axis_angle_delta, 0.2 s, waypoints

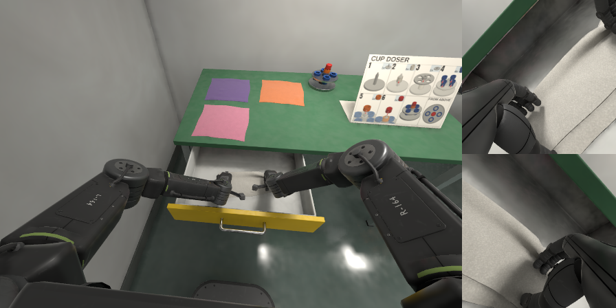R 560 -117 727, 3 0 -100, 100 0 3, 36, tips 12 15 104, 18 63 105, 3 64 106, -11 63 102, -23 65 91. L 534 56 727, 12 0 -99, -99 0 -12, 70, tips 13 2 104, 18 -81 106, 3 -81 105, -11 -81 102, -23 -81 90. Base. Head 5 50. Camera 130 7 1442, 64 6 -77, 9 -100 0

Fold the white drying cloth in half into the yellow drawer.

right position: 0.0 0.0 -0.2; rotation: -0.65 0.48 -0.59 0.2; gripper: 3.6; thumb: 0.0 0.0 0.0; index: 0.0 0.0 0.0; middle: 0.0 0.0 0.0; ring: 0.0 0.0 0.0; little: 0.0 0.0 0.0
left position: 0.0 0.0 -0.2; rotation: 0.03 -0.97 0.25 0.4; gripper: 6.8; thumb: 0.3 -0.2 0.1; index: 0.0 0.0 0.0; middle: 0.0 0.0 0.0; ring: 0.0 0.0 0.0; little: 0.0 -0.1 0.0
base: 0.0 0.0 0.0
